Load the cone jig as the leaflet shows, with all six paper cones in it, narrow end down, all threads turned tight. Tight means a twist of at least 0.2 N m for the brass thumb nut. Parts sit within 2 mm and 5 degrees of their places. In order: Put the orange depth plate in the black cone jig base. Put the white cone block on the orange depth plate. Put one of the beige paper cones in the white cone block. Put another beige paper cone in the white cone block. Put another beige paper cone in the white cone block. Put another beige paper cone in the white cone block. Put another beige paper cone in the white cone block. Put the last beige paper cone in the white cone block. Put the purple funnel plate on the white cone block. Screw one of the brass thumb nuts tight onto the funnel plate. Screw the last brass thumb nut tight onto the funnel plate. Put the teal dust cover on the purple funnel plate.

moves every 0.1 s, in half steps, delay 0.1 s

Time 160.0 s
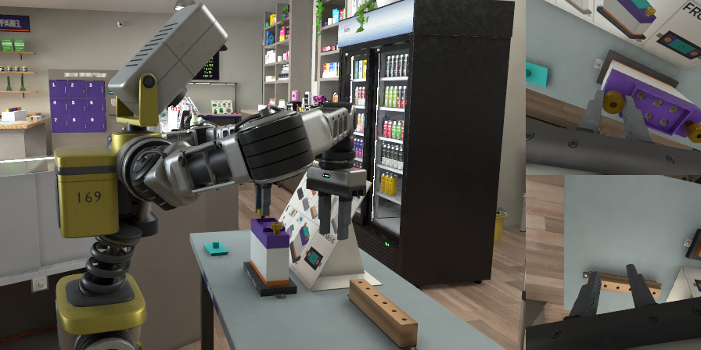C509 R531566483500600500440500580037e502517417 L497579579500600500533500406027e452535635

L500504500500612500500
L500504500500612500500
L500504500500604500500
L500504500500566500500
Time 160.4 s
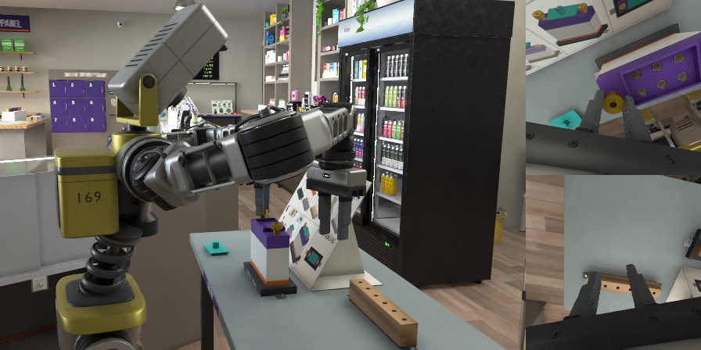C509 R531566483500600500440500580037e502517417 L497579579500600500454500411027e452536635

hold
hold
L500504500500502500500
hold
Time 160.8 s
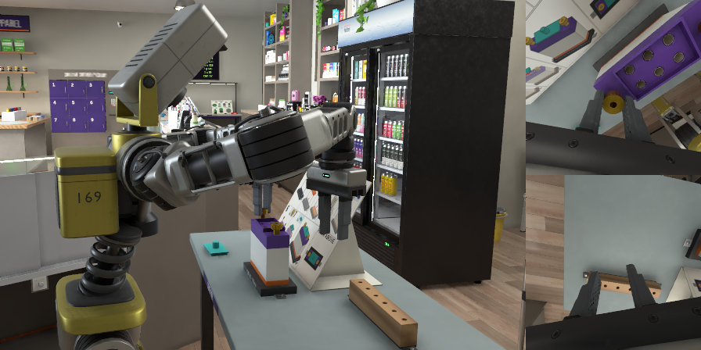C509 R531566483500600500440500580037e502517417 L497579579500600500438500422027e453537635

hold
L500504500500454500510
L500504500500408500500e498490500
L500502500500390500500
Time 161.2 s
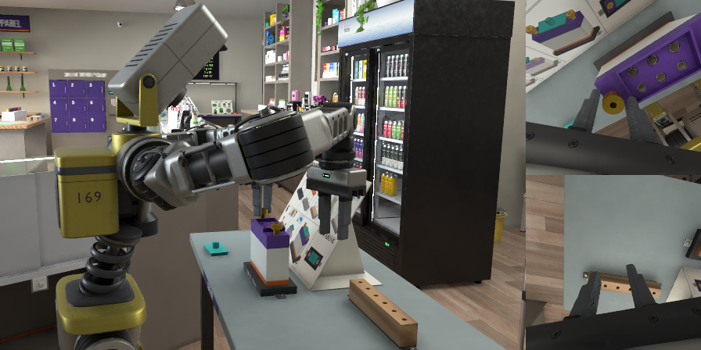C509 R531566483500600500440500580037e502517417 L497579579500600500456500410037e453537635

L500498500500390500500
L500500500500390500500
L500500500500390500500
L500500500500390500500
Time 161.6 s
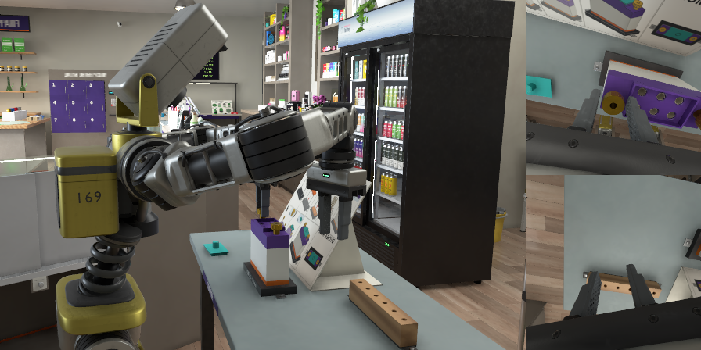C509 R531566483500600500440500580037e502517417 L497579579500600500536500407037e452536635

L500500500500390500500e500488498
Re498496500 L500500500500390500500
L500498500500390500500
L500500500500390500500
